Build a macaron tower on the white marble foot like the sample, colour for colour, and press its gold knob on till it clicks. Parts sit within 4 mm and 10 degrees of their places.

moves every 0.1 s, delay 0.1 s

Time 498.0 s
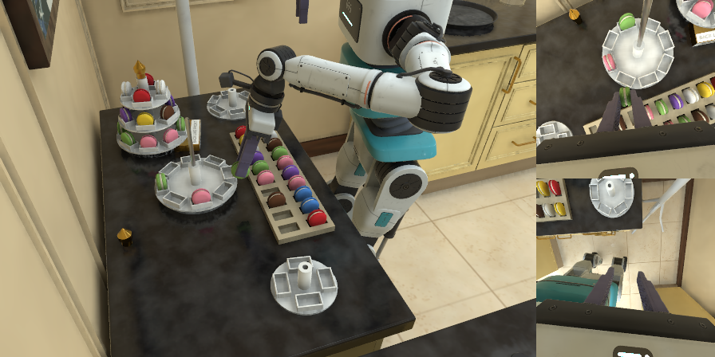C541 R526625574500600500490500600050e529569648 L480660435470595500501500600021e565594399

L460495492500518501500e473490510
L459496492500518501500
L459496492499517501500
L461499492499517501500
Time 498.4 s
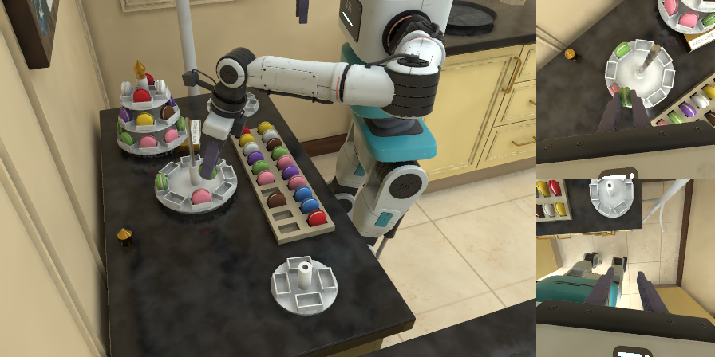C541 R526625574500600500490500600050e529569648 L464658432470595508524499597021e556591403

L464508493500516501500
L469517494500513501500
L481521495499508501500
L492520498
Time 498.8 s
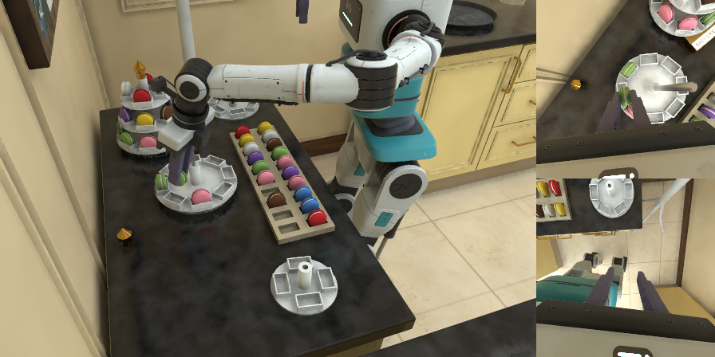C541 R526625574500600500490500600050e529569648 L447663429473595515547499588021e540594411

L499513499
hold
hold
hold
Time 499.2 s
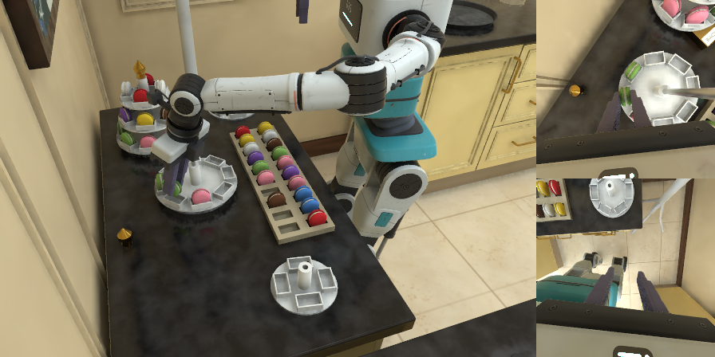C541 R526625574500600500490500600050e529569648 L446667428472595515548501588021e540595411

L500506500
L500511500501500499500
L500513500
L500511500500500500510
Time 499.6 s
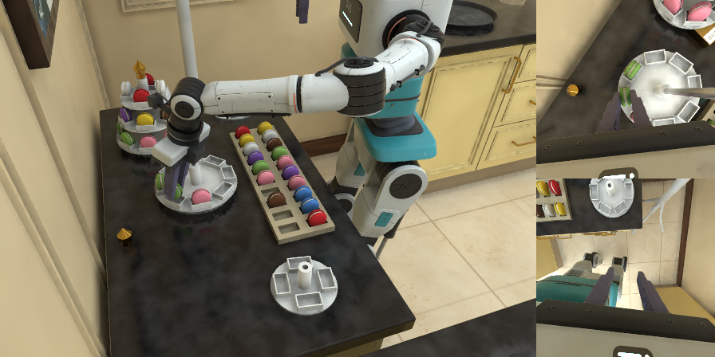C541 R526625574500600500490500600050e529569648 L446670428473595515548499588021e539597411

L500507500
hold
L500500500
hold
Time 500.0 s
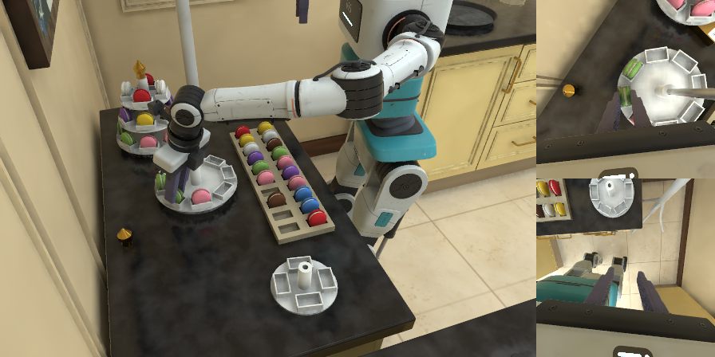C541 R526625574500600500490500600050e529569648 L446673428473595515548500588031e539598411

hold
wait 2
L501490500
L504480500500499500500
L516475503499495498500e513484494
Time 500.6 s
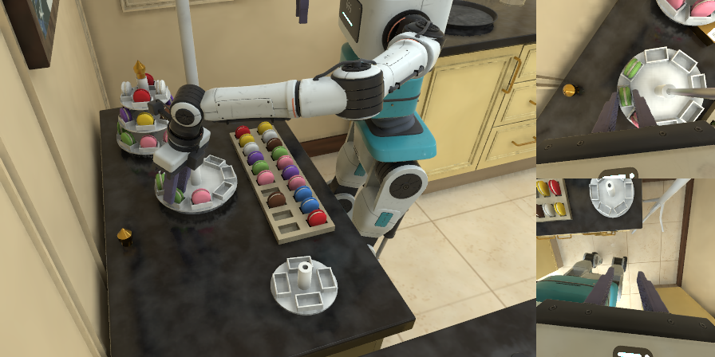C541 R526625574500600500490500600050e529569648 L447670428473595515548500588031e540596410

L530477507498490496500
L541485509498486495500
L547494509498485494500
L549498510499484494500
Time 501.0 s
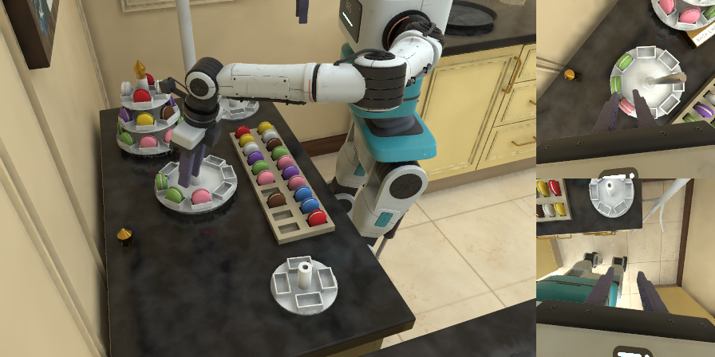C541 R526625574500600500490500600050e529570648 L461662431476597508533500594031e551591405

L550499511499483493500
L551499511499483493500
L550499511499484493500e521499493
L550499511500484492500
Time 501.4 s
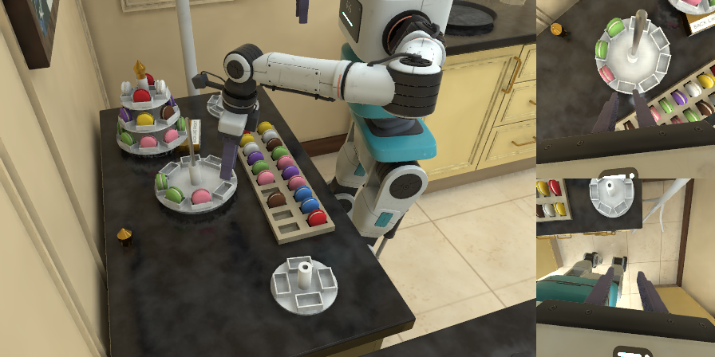C541 R526625574500600500490500600050e529570648 L483661436483599501509500600031e562591401

L550499511501484492500
L551499512501484493500
L550500512501484493500
L544508511501485493500
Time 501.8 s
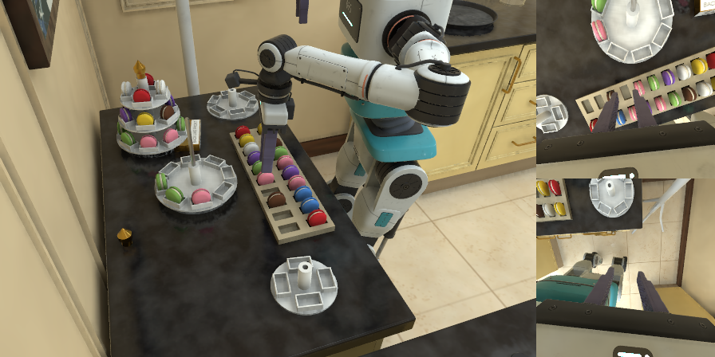C541 R526625574500600500490500600050e529570648 L504660441492600499484500599031e572595398

L536517509501488494500
L523522505501493496500
L510521502501497498500
L503513501
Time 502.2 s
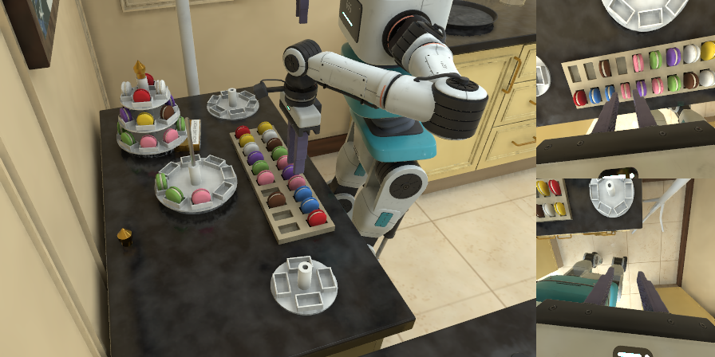C541 R526625574500600500490500600050e529570648 L517666444498600499470500595031e576599397

L501504500500500499500
L500500500
hold
L500501500
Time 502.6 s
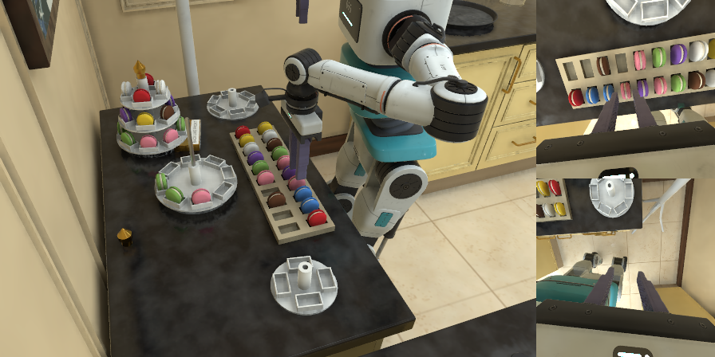C541 R526625574500600500490500600050e529570648 L518670444500600500470500595031e576599397

L500509500
L500518500
L499520500501499500500
L499518500
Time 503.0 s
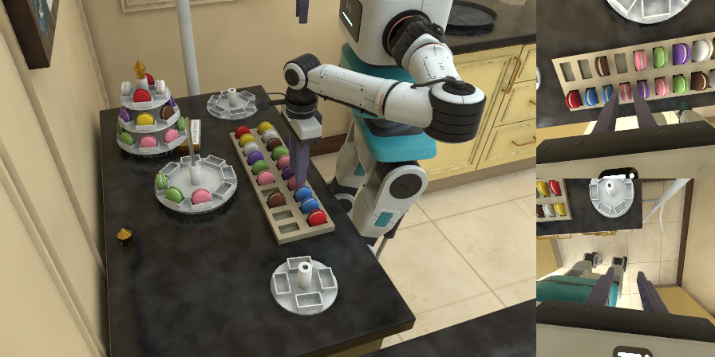C541 R526625574500600500490500600050e529570648 L518675444500600500469500595031e575600397

L500510500500500500500
L500503500
hold
L500500500500500500486
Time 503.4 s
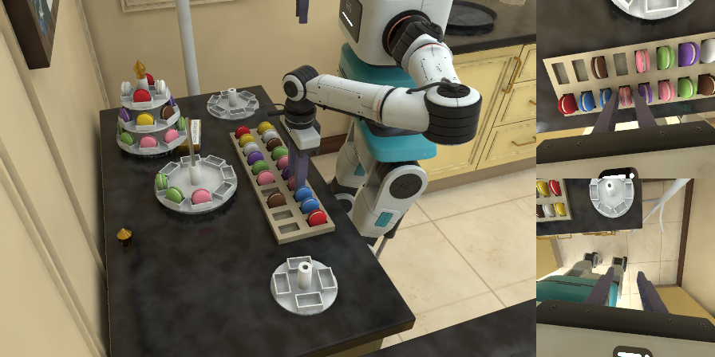C541 R526625574500600500490500600050e529570648 L517678444500600500469500595031e575601397

hold
hold
hold
hold
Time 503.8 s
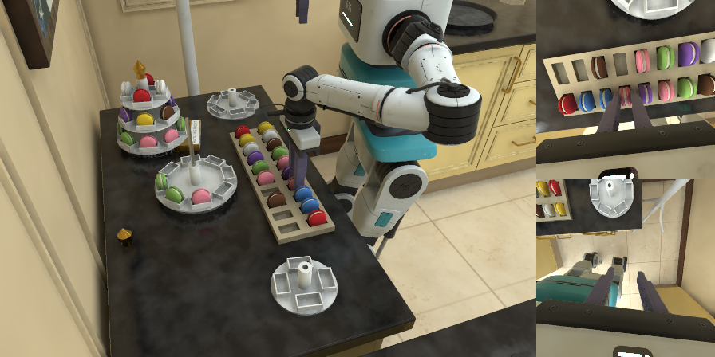C541 R526625574500600500490500600050e529570648 L517678444500600500469500595021e575601397

hold
L500490500500500500494
L500479500
L497468500500498501500
L493463499500496501500
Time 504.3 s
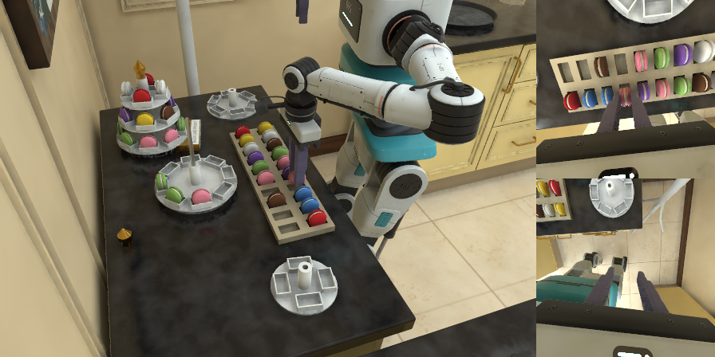C541 R526625574500600500490500600050e529570648 L517672444500600500469500595021e576600397

L483466497499492503500
L473473496497488504500e483483504
L468484494497485505500e480482506
L467492494497484506500
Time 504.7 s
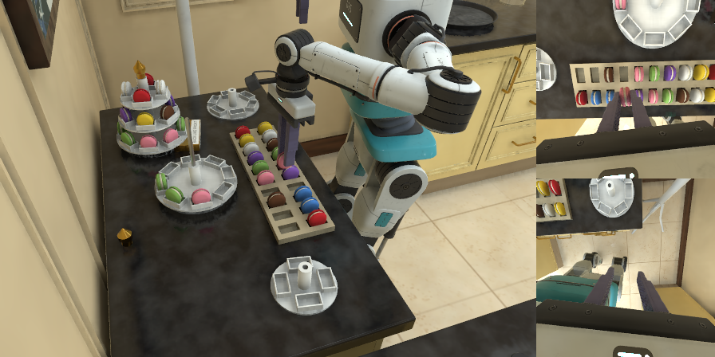C541 R526625574500600500490500600050e529569648 L507658443494600497452500588021e570593398

L468498494496484507500
L467500494495484507500
L467500493495484506500
L467500493496485505500
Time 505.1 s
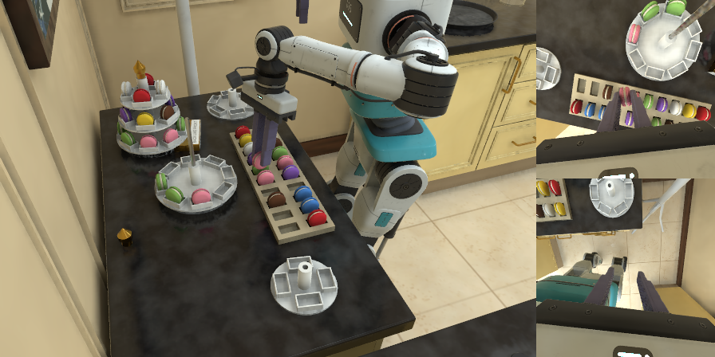C541 R526625574500600500490500600050e529569648 L492658440487598488432500574021e560589402

L468501494495485505500
L469502493494484505500e474489514
L471509493495485505500e474492515
L473516494495487504500
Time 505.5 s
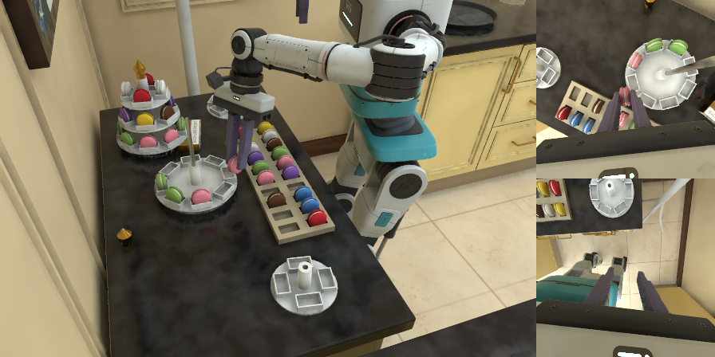C541 R526625574500600500490500600050e529569648 L479660437485596477417500555021e549585408

L483521496497492503500
L492521498499496502500
L498513499
hold
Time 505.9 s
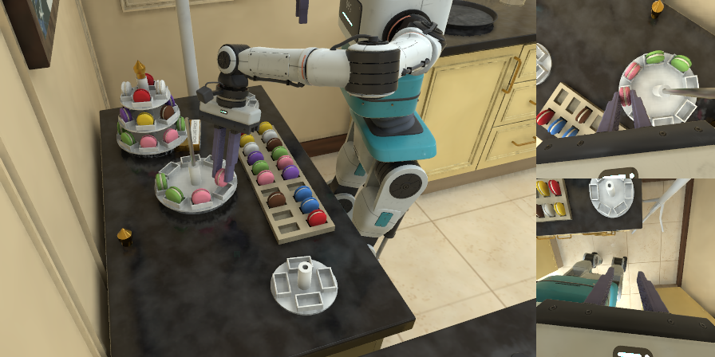C541 R526625574500600500490500600050e529569648 L474667436485595473412500548021e543587410

hold
hold
L501505500
L501510500500500499500
L501512500
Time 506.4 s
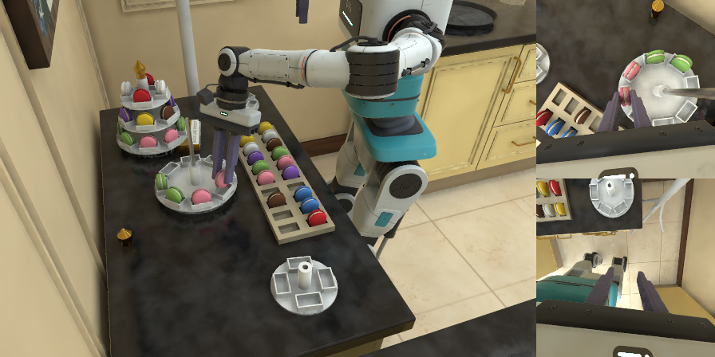C541 R526625574500600500490500600050e529569648 L474668436485595473412499548021e543588410

L500511501500500500510
L500507501
L500502500
hold
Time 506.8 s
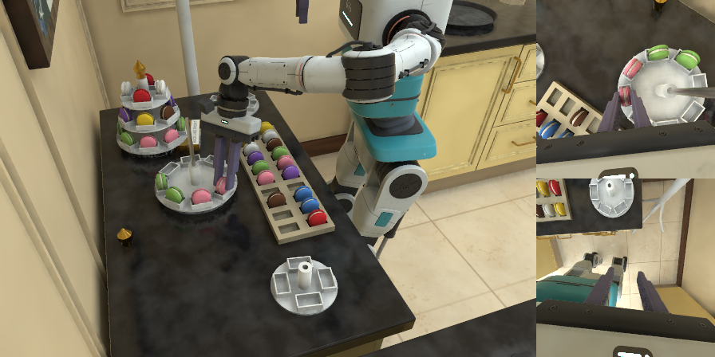C541 R526625574500600500490500600050e529569648 L474673436485595473412500548029e542589410

L500500500
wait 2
L501490500
L503481502500502500500
L510477509502507499500
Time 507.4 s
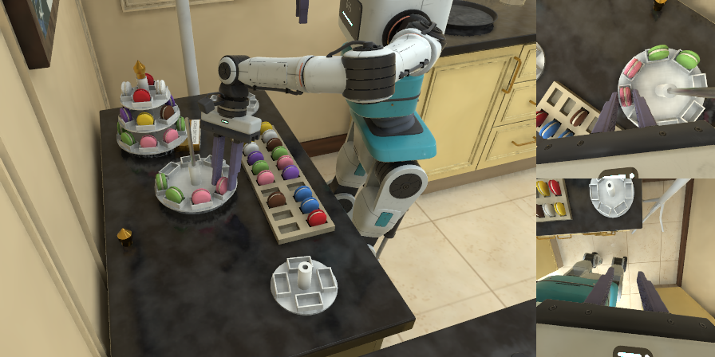C541 R526625574500600500490500600050e529569648 L474670436485595473413500549031e543588410

L519480516504511497500
L524488519505514496500
L526498520505516495500e514499493
L527503521505516495500
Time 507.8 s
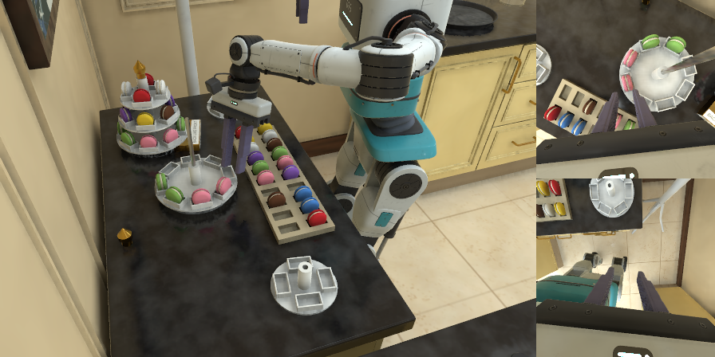C541 R526625574500600500490500600050e529569648 L483663443485597481423500563031e550587406

L527503521505515495500
L527503521504515495500
L527503521504516494500
L527503521504516494500
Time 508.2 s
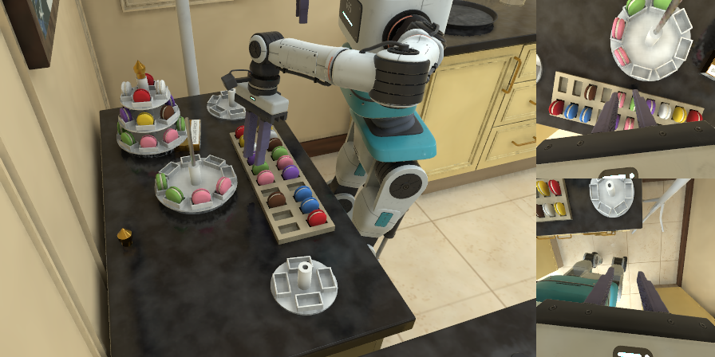C541 R526625574500600500490500600050e529569648 L495664452488599491440500580031e554589404

L528503520504515494500
L528503519503515494500
L526504519503515494500e499498501
L519509514502511495500
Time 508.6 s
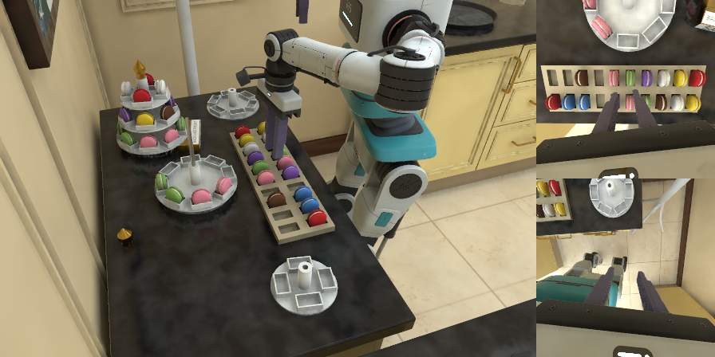C541 R526625574500600500490500600050e529569648 L507666461496600498461500592031e555589403

L512513508501506497500
L506510504501503498500
hold
hold
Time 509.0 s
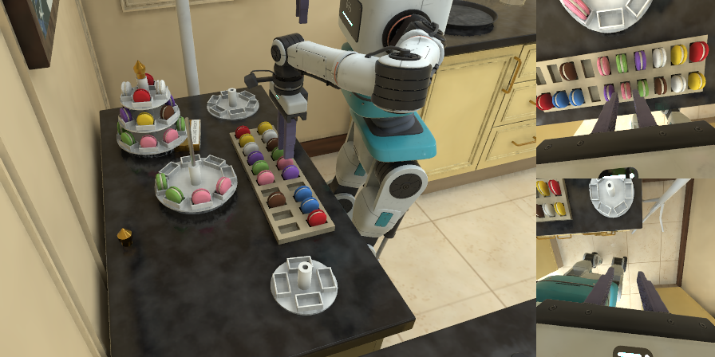C541 R526625574500600500490500600050e529569648 L511670464500600500469500595031e554590404

hold
L500509500
L500518500
L500521500
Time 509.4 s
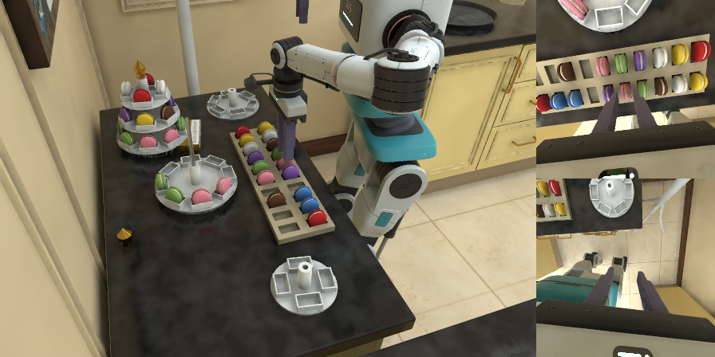C541 R526625574500600500490500600050e529569648 L511673464500600500469500595031e553591404

L500518500
L500511500
hold
hold
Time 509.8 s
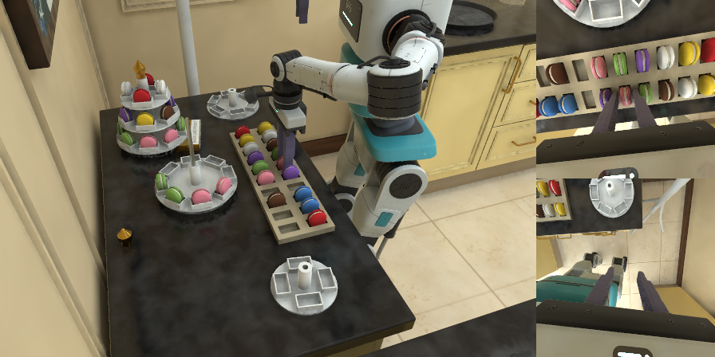C541 R526625574500600500490500600050e529569648 L511679464500600500469500595031e552593404

L500499500500500500486
hold
hold
hold
hold
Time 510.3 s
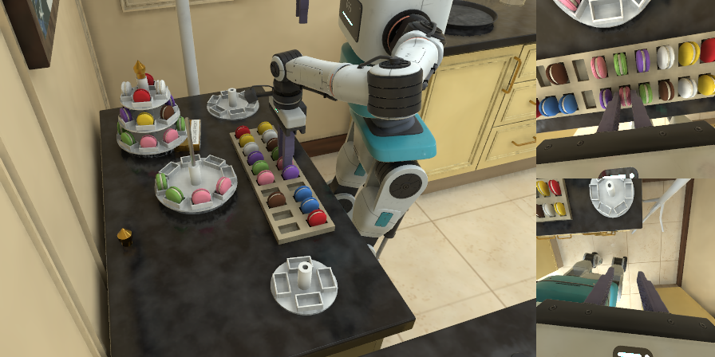C541 R526625574500600500490500600050e529569648 L511678464500600500469500595021e552593404

hold
L500500500500500500494
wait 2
L500489500
L498476500
L491466499500497501500e503485502
L480463498499493502500
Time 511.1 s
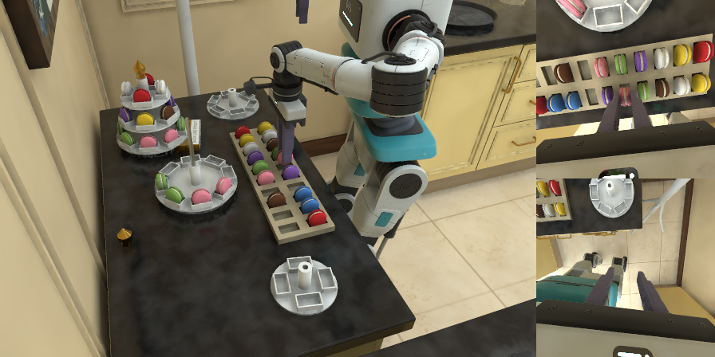C541 R526625574500600500490500600050e529569648 L510671464499600500469500595021e553592404

L464472497498489504500
L451484495497486505500
L444490494497484506500
L443491493496484507500e474489520
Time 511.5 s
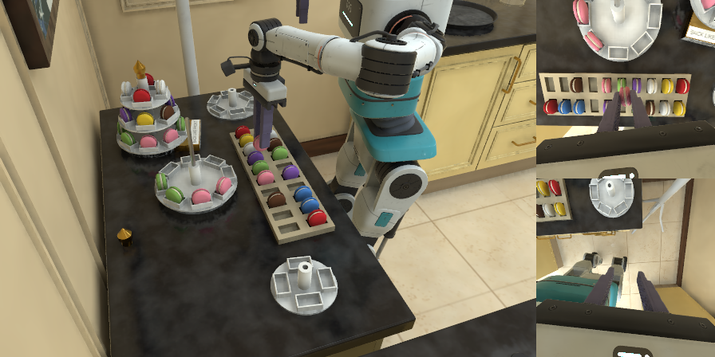C541 R526625574500600500490500600050e529569648 L490660462493600496449500586021e545585410

L444491493496483507500e473489523
L444490493495483507500e472491525
L443491493495484507500e471494528
L443492492495484506500
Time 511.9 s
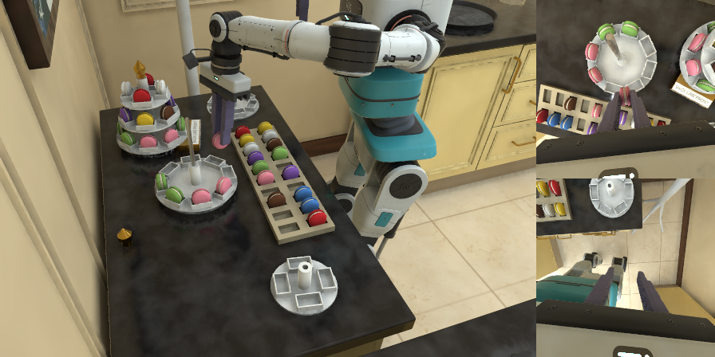C541 R526625574500600500490500600050e529569648 L466656459487598486429500571021e532581421

L445495492494484506500
L448499493494484506500
L457513494495487505500
L468526495496491504500
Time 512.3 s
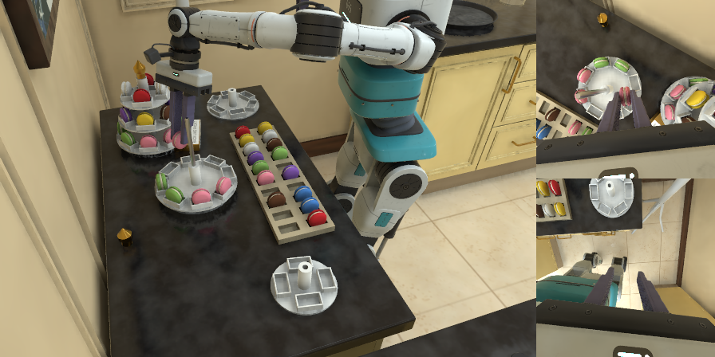C541 R526625574500600500490500600050e529569648 L444657456486596476415500553021e519583437

L482530496497495502500
L492527497
L498516499
L499505500500500501500
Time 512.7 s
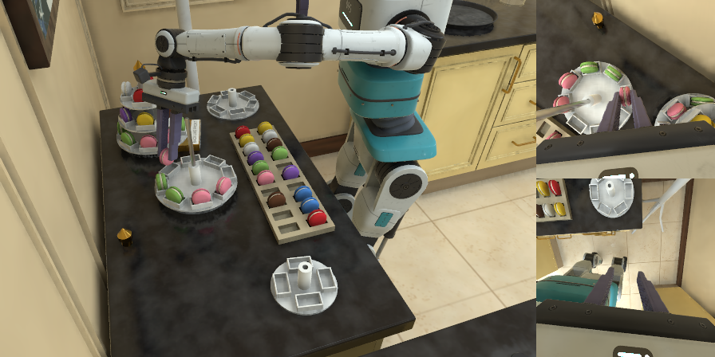C541 R526625574500600500490500600050e529569648 L439667455485595473413500549021e515589441

L500500500
hold
L500501499
L500506499
L501511499
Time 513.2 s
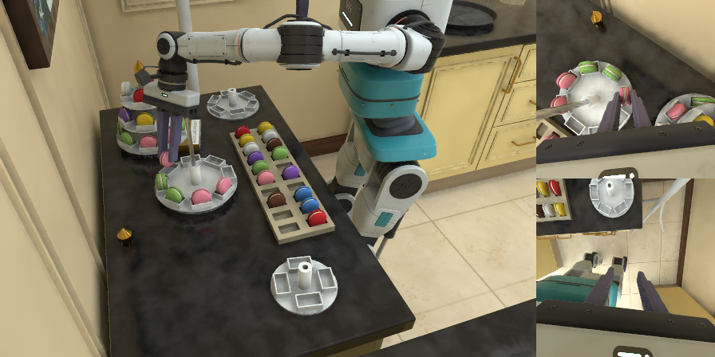C541 R526625574500600500490500600050e529570648 L439668455485595473413500548021e515590441

L501513500
L500512500500500500510
L500508500
hold
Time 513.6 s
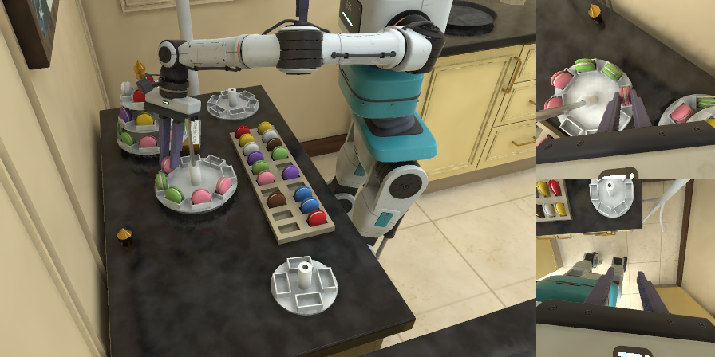C541 R526625574500600500490500600050e529570648 L439673455485595473412500548021e515592441

hold
hold
hold
L500498500
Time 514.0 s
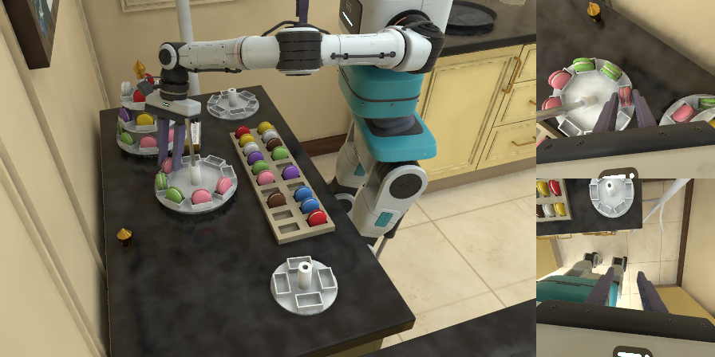C541 R526625574500600500490500600050e529570648 L439673455485595473412500548031e515592441

L501490501
L503481502500501500500
L514477509500505500500
L526479516500510499500e514478485
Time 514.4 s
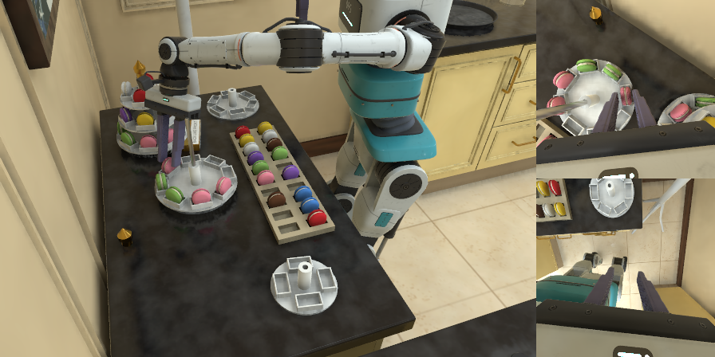C541 R526625574500600500490500600050e529570648 L440668456484595473413500550031e517588438

L536488517500514499500
L543498515500516500500
L546503507500516500500
L547503499500517499500
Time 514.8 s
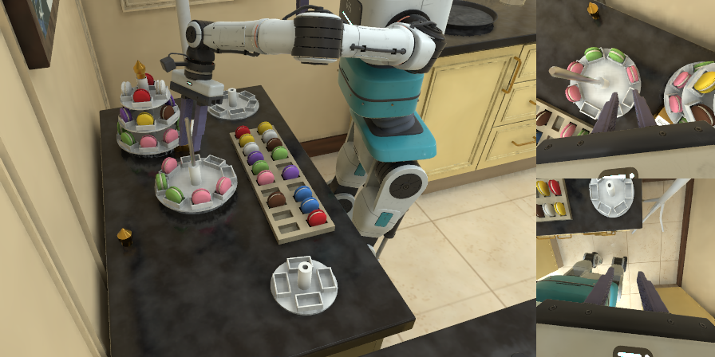C541 R526625574500600500490500600050e529570648 L457663463478595477426499567031e527582427

L548504492500517498500
L547504486500517498500
L546503482500516499500e544506464
L546503480500516499500e548510466
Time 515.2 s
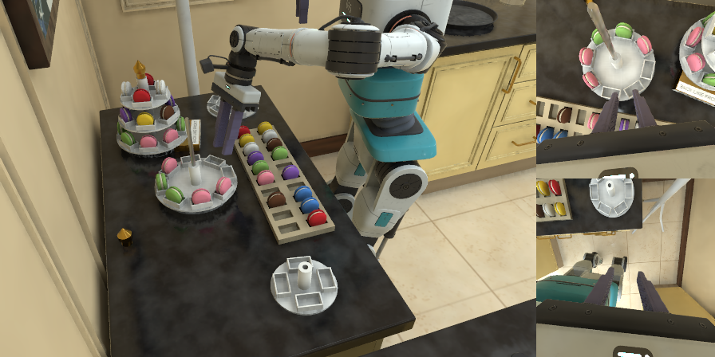C541 R526625574500600500490500600050e529570648 L477664459473595483446500584031e543583411

L546504480500516499500e553515468
L543505481500515499500
L531510487500510499500
L517514493500506498500
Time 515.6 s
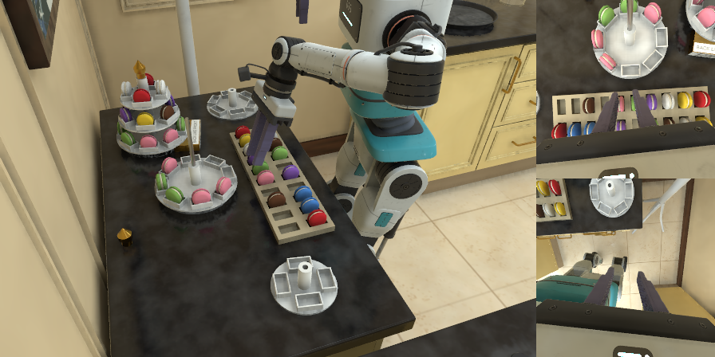C541 R526625574500600500490500600050e529570648 L494665451470595489464499593031e561589401

L507511497
hold
hold
hold
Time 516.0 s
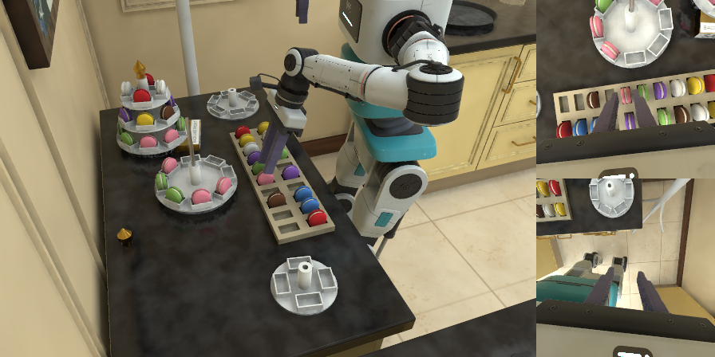C541 R526625574500600500490500600050e529570648 L498669449471595491469500595031e566593399

L500510500
L500519499e499511498
L500521499e497514499
L500518499
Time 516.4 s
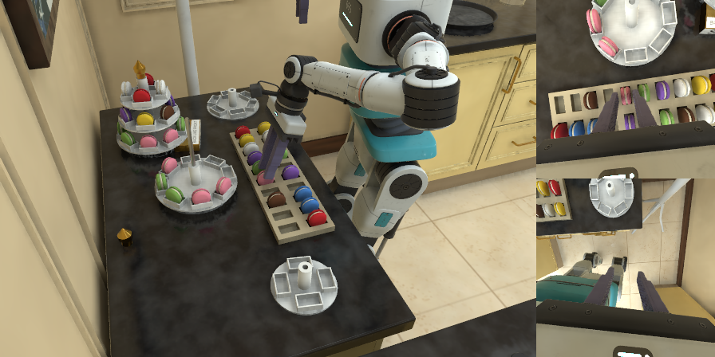C541 R526625574500600500490500600050e529570648 L498676449471595490469500595031e565597399

L500510500
L500503501500500501500
hold
L501500500500500500486
